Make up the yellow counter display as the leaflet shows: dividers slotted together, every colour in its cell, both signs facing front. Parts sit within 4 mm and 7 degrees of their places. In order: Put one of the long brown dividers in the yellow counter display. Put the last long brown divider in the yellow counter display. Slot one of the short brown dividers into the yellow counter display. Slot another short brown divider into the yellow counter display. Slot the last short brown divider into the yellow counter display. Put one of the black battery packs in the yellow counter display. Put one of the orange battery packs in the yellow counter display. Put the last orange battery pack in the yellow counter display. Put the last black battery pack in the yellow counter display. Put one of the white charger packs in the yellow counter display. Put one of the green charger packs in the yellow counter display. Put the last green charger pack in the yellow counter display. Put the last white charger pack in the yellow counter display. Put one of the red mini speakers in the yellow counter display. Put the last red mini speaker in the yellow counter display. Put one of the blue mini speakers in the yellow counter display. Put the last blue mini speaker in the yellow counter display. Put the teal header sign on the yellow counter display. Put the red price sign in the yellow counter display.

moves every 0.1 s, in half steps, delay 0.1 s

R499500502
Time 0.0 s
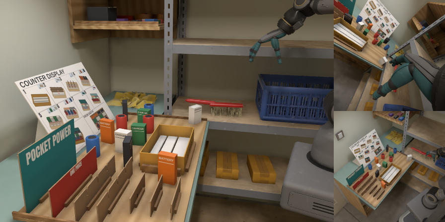C518 R588536504500600500412500548081t513490603i518589604m503590605e646496424

Rm500499500
Ri498500500m500484499
Ri496500500m500463488
Ri496500500m501453468
Ri497500500m502465463
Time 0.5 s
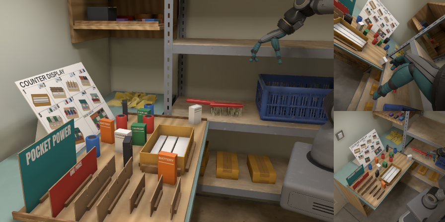C518 R588536504500600500412500548073t513490603i515589604m503562599e646496424

hold
hold
Rm500498494
R497500501m500500495
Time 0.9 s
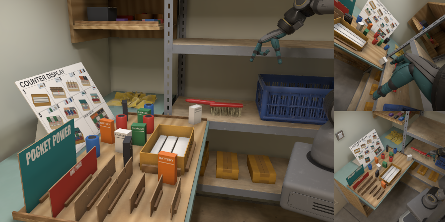C518 R588536504500600500412500548060t513490603i513589604m505537566e646496424

R491504496t500506501i500495501
R480508487500498500500t500511501i500489501
R457520470t500512501i500487501
R431532449500496500500t500512500i500487500
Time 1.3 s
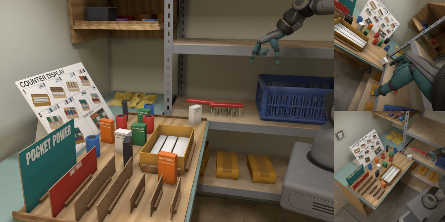C518 R586537502500600500412500548049t513497604i513580605m505537562e646496424

R406544432500494500500t500512500i500487500
R390550418501492503500t500512500i500488500
R383554413501492503500t500512500i500488500
R382554410501492503500t500510500i500488500
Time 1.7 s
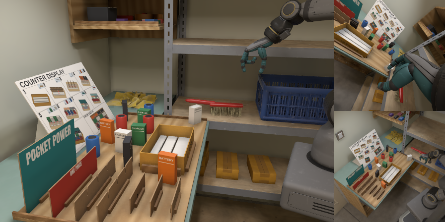C518 R573542493500600500411500546029t513510605i513566605m505537562e646496422

R381556409501492503500t500509500i500495500
R381556409501490503500t500509500i500495500
R381556409500490504500t500502499i500495499
R381556409498490504500t501512496i502483495m500500498
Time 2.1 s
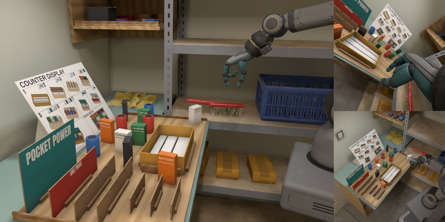C518 R552553476499600502409498541011t513522605i513556605m505537562e641494422

R380556411498492504500t500501500i500499500m500500501
R378556410498492504500t501510498i501493498m500500499
R378554410500492504500t499496502i498507503m500500501
R379556409500492504500t500502500i500498500
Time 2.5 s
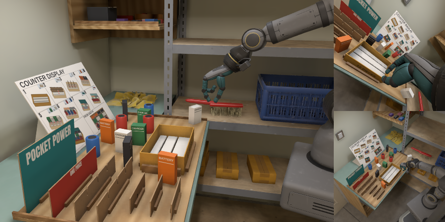C518 R535561463498600501407498537003t513527603i514549604m505537562e629491425

R379554409500492504500t499496501i499506501
R379556409500492504500
R379554409500490504500
R379556409500490504500
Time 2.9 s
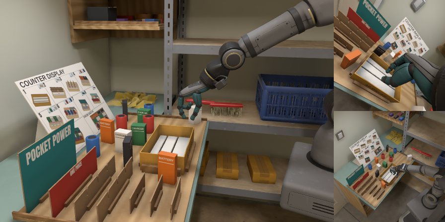C518 R513571446497600502405496532006t513526604i513553605m505537562e612491428

R379554409498490504500
R380556411500492504500
R380554411500492504500
R380554411500492504500
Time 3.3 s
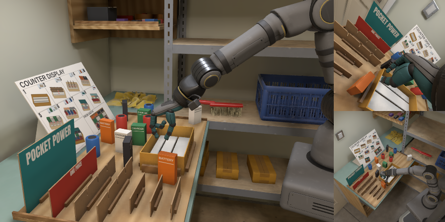C518 R493580431496600501404495527007t513525604i513554605m505537562e592496430

R383552415500492504500
R388552417501492503500
R408544432
R432536452501496503500
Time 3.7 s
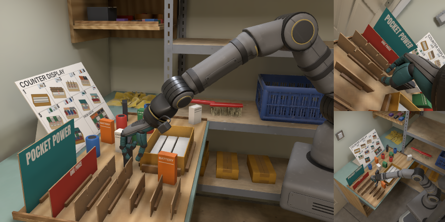C518 R474589416495600501403495523007t513525604i513554605m505537562e574507425

R459524473
hold
hold
hold
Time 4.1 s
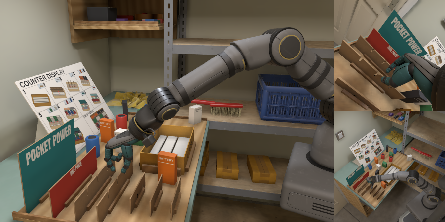C518 R468593411494600501403494522007t513525604i513554605m505537562e567516422

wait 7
R501498503
R500496504
hold
hold
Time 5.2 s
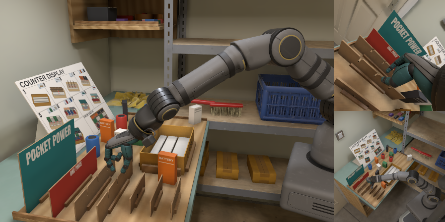C518 R467593411494600502403494522007t513525604i513554605m505537562e567516422

hold
R502502501
R502512501
R504526502t500502500i500499500
R503536503t500504500i500497500
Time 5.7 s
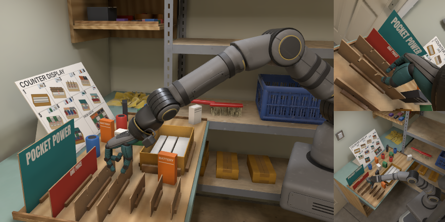C518 R467594411494600502403493522007t513525604i513554605m505537562e567516422

R503538503499498502500
R504528502t500504500i500497500
R502514501t500503500i500496500
Rt500503500
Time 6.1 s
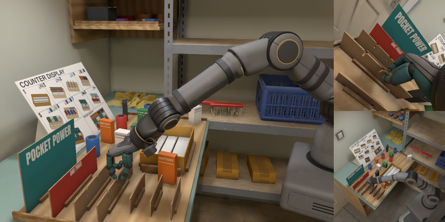C518 R468600412493600501402493521001t513530604i513550605m505537562e566518421

Rt500503500i501496500
Rt500503500i501496500
Rt500504500i501496500
Rt500501500i500497500
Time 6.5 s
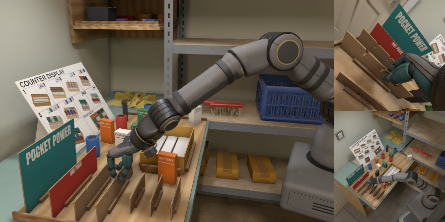C518 R468600412493600501402493521000t513533604i514546605m505537562e565518421

R501490503t500503499i500497499
R501474503t500504498i500495498m500500497
R501442503t501506498i501495498
R502402505t500506498i501495498
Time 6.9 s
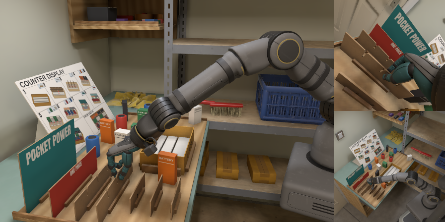C518 R468598412493600501402493521000t513533604i514545605m505537561e566518421

R510378522m500500497
R524368550500498500500
R540392586500496500500m500500497
R554428619501494498500
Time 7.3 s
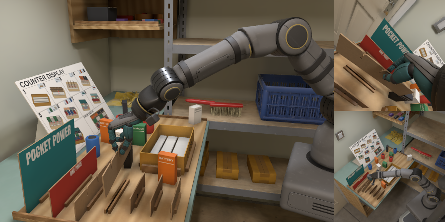C518 R470579416492600501402492521000t512533604i514545605m505537557e571511425

R562464640501492498500
R566488650501490498500
R569498654500490500500
R569500654500492500500
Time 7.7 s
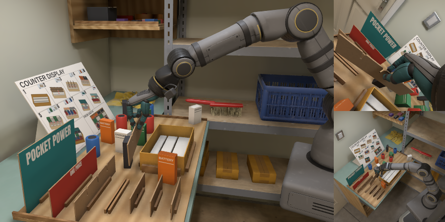C518 R478573435493600501402493517000t512533604i514545605m505537556e582502436

R569502654500492500500
R569502654500492500500
R569502654498492499500
R571502655498492499500
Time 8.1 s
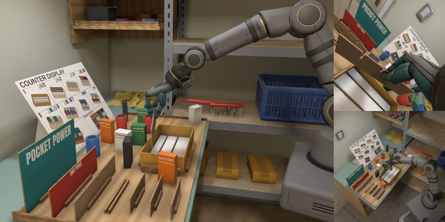C518 R491573463492600501401492511000t512533604i514545605m505537556e591500448

R571502655500492500500
R570502656500492500500
R568502656500492500500
R569502654501490498500
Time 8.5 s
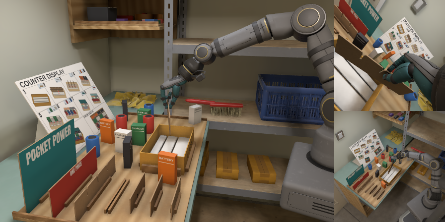C518 R502573488492600500401492507000t512533604i514545605m505537556e600503461

R568504651501490498500
R567508644500492500500t502506499
R554516619500494500500
R537528580
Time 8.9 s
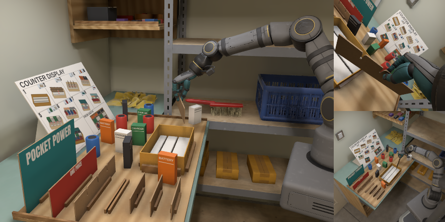C518 R513574513493600500400493502000t513534604i514545605m505537556e606511473

R519532541
hold
hold
hold
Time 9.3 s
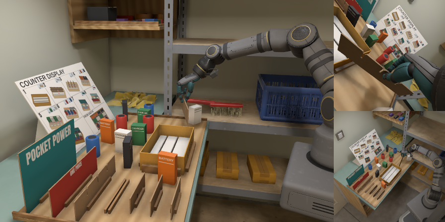C518 R516578520493600500400493500000t513534605i514545605m505537556e607517478

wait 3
R498500499
R499500497
hold
hold
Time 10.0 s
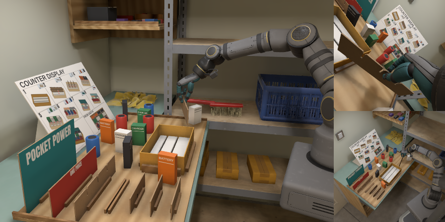C518 R516579520493600500400493500000t513534605i514545605m505537556e607517478

hold
B500501500
B498507500
B495520500
B490535500
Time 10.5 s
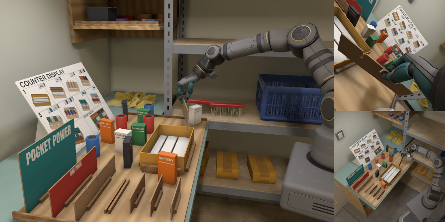C518 R516579519493600500400493501000t513534605i514545605m505537556e607516477

B487548500
B485556500
B484560500
B483561500
